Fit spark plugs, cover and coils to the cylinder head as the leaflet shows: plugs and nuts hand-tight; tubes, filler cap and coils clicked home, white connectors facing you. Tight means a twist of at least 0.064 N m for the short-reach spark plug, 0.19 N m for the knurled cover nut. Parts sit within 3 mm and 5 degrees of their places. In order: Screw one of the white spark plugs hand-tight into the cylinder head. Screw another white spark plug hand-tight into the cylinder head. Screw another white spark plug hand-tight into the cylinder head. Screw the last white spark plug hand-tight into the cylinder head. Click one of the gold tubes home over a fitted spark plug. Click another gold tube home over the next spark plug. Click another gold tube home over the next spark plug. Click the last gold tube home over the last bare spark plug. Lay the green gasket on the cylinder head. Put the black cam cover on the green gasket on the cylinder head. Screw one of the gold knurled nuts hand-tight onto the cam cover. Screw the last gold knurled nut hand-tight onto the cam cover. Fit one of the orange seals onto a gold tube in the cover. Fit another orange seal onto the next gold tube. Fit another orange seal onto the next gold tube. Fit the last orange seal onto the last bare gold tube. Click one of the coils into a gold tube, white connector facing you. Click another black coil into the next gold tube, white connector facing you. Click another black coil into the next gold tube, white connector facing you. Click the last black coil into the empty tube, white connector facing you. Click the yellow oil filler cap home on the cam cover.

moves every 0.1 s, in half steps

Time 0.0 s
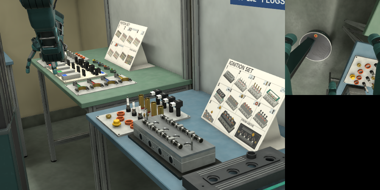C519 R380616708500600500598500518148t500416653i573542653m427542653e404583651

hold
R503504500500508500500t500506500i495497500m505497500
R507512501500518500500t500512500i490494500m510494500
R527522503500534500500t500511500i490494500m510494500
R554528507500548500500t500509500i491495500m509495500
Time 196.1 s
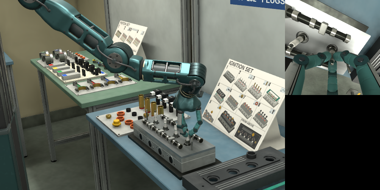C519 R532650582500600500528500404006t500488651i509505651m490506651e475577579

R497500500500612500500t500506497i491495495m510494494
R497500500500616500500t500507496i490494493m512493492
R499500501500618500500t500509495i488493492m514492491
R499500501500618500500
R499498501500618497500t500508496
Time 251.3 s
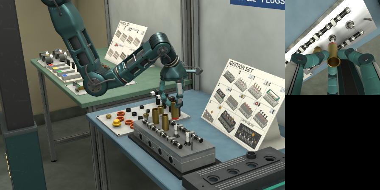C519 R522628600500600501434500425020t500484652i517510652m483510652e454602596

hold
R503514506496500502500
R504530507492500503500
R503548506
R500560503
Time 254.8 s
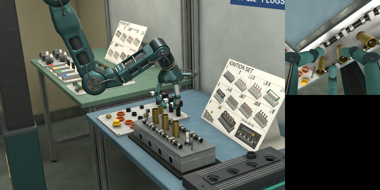C519 R520638628499600497441497420040t500472652i524514652m476514652e450604604

R482524622503490500500
R480526621503490500500
R480528621504492498500
R477528621504492498500
R476528620504490498500
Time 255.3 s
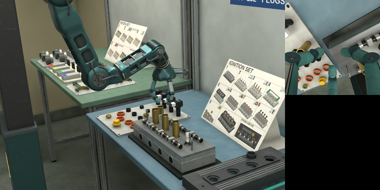C519 R515645659499600498447498415040t500472652i524514652m476514652e450603613

R477526618504490498500
R478526603504492498500
R484522576501494499500
R492516544501496499500
R496508519
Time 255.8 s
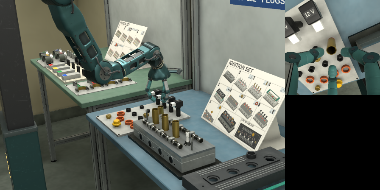C519 R511651680500600499453499412040t500472652i524514652m476514652e452600622

hold
hold
hold
hold
R503514500
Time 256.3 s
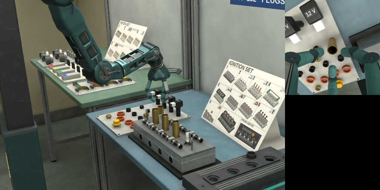C519 R511651680500600500453500412040t500472652i524514652m476514652e452600622

R503528500
R500538500
R500542500t500503500i498499500m502499500
R500538500t500505500i496498500m504498500
R500530500t500505500
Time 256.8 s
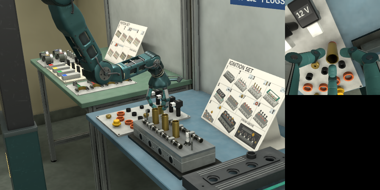C519 R511661680500600500453500412034t500475652i522513652m478513652e452600622

R500516500t500505500i496498500m504498500
R500506500t500505500i496498500m504498500
Rt500505500i496498500m504498500
Rt500505500i496498500m504498500
Rt500499500i496498500m499500500
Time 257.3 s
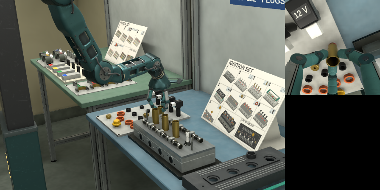C519 R511662680500600500452500412024t500481653i518510653m481511653e452600622

Rt500504498i495497497m506497497
R500498500t500513494i485492492m516491492
R500478500t500517492i482490489m520488489
R501454496
R510436471500504500500t500514493
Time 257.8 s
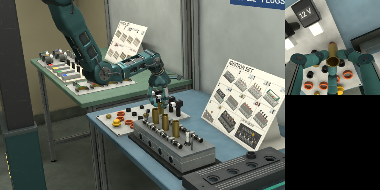C519 R512656679500600500452500412021t500483652i516509652m482510652e452600622

R522428441501508501500t500515493i481489489m520488489
R531436414501508501500t500517491i479488487m522487486
R534448395500508500500t500519490i476486485m525485485
R536458388500510500500t500520489i475486483m526485483
R534460387499510501500
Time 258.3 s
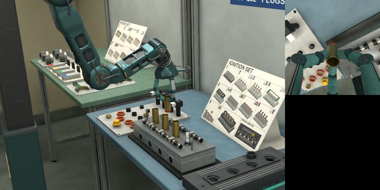C519 R519642655500600502445501416020t500483652i516509652m483510652e452602614

R531462387497508500500
R531464384497508500500
R530468383497510500500
R528470382497510500500
R528472382499508499500
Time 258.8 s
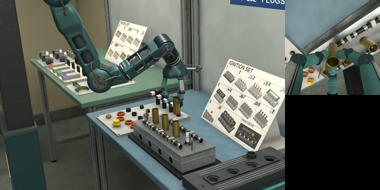C519 R527633624501600500439501421020t500483652i516509652m483510652e455602605

R527476380500508500500
R524478380499510501500
R521480380497510500500
R514482382497510500500
R507486389499510501500
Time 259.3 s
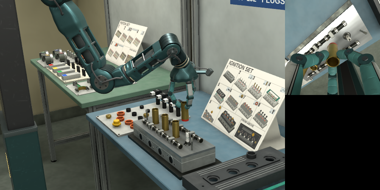C519 R531628593501600500432501427020t500483652i516509652m483510652e461600594

R503494412499508501500
R501498441500506500500
R500500470499504501500
hold
hold
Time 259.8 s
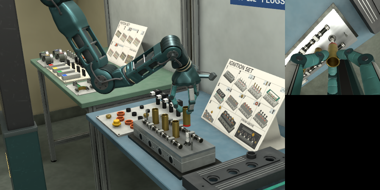C519 R532627582500600500429500429020t500483652i516509652m483510652e463598589

hold
R501514501
R504532501501500501500
R503550503
R501560501
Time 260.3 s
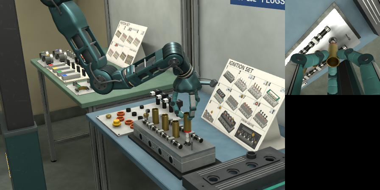C519 R532635583499600500429500429020t500483652i516509652m483510652e462598589

R499564501
R499558499i475487484
R499544499
R500528500
R500520500
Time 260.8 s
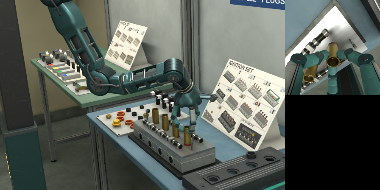C519 R532647583499600500429500429020t500483652i516509652m483510652e459600590

R500518500
hold
hold
hold
R501500501
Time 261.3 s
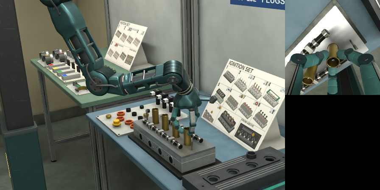C519 R532648583499600500429500429020t500483651i516509651m483510652e458600591

R501494501
R501492501i475487484
Ri475487484
Ri475487484
Ri475487484
Rt500515493i480490489m520488488
R501496501t500505498i493496497m507496497
R501498501t500499500i501500500m499500500
Rt500499500
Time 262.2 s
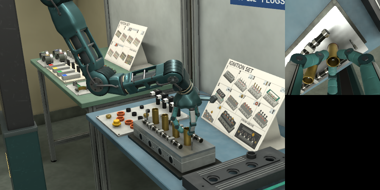C519 R532648583499600500429500429023t500482652i517510652m481511652e458600591

Rt500498499i501501499m499500499
R500502500t500498499i501501499m499501499
Rt500494500i504502500m497502500
Rt500494501i504503500m496502500
hold
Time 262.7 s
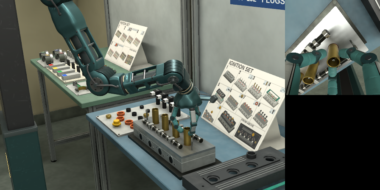C519 R532648583499600500429500429033t500476652i521512652m478513652e458600591

R497484500i502501500m499500500
R496464502500498500500t500497500i502501500
R478452521500492500500t500492500i506504500m495503500
R449452546499484499500t500487500i511506500m490506500
R422466569500478500500t500484500i514508500m486508500
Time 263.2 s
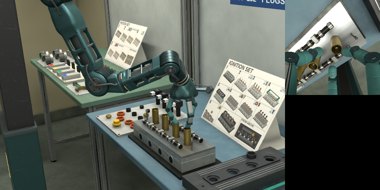C519 R528639587500600500434500425048t500467652i528516652m472516652e455601592

R409482580500478500500t500483500i515509500m484509500
R407494583501478501500t500483500i516509500m484509500
R412500580501480501500t500483500i516509500m484509500
R430504563501482501500t500487500i512507500m488507500
R452508543501486501500
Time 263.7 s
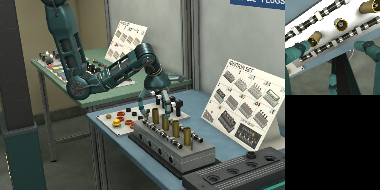C519 R506637607501600500448500414101t500441652i551529652m449529653e437606600

R474508522500490503500
R489504509
hold
hold
hold
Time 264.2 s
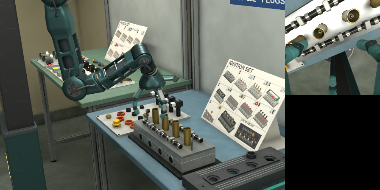C519 R503638610500600500452500412107t500438652i553531652m447531652e434607600

B500500497
B500500491
B500500482
B500500473
R501500499 B500500464
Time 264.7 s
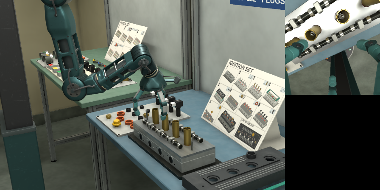C519 R503638604500600500447500415107t500438652i553531652m447531652e435607599

B500500456
R500500497 B500500449
B500500443
B500500437
B500500431
